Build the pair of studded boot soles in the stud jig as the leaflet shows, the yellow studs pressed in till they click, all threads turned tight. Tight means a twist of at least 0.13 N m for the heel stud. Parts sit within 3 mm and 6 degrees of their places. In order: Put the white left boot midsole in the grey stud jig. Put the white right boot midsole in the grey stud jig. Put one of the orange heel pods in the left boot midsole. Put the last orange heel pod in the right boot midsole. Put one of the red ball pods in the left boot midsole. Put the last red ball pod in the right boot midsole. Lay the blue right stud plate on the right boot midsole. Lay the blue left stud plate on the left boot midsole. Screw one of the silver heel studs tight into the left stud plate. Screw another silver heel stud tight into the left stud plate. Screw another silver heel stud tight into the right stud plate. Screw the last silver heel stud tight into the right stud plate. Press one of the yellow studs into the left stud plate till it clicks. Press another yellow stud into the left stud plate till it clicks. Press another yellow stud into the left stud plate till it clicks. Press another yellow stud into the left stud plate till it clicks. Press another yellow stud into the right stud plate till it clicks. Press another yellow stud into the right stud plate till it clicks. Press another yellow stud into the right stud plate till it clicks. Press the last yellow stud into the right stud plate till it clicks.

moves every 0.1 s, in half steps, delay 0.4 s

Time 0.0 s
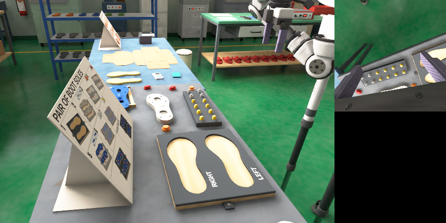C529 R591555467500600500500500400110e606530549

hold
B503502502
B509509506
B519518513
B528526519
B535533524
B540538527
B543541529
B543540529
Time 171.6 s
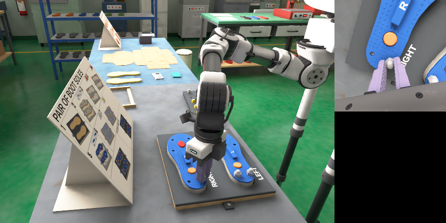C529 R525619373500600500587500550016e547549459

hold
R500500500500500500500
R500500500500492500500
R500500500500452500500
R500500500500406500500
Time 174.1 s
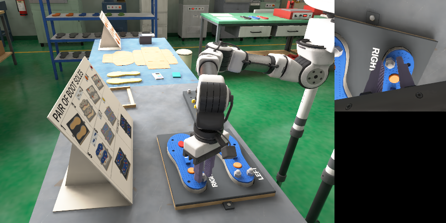C529 R525618373500600500435500424025e543563461

R500500500500376500500
R500500500502384499475
R500500500502424499500
hold
hold
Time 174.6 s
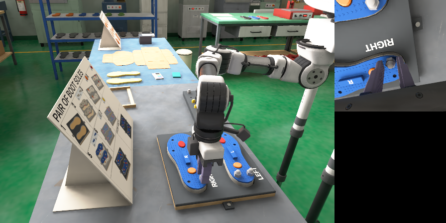C529 R525618373500600500537500407025e543565461

hold
hold
hold
hold
R500500500498548501500
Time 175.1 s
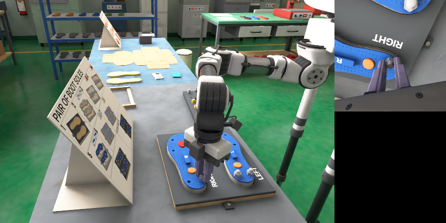C529 R525618373500600500565500424016e543566460

R500500500498596501500
R500500500500622500500
R500500500500624500500
R500500500500624500500
R500500500500624500500e501496502
R500500500500624500500
R500500500500624500500
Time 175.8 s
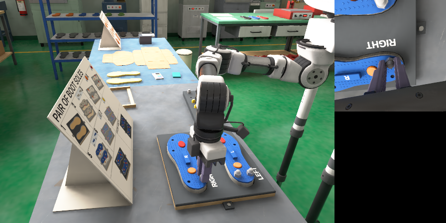C529 R525618373500600500496500400016e543564461

R500500500501624502500
R500500500501624502500
R500500500500624500500
R500500500500624500500
R500500500500624500500
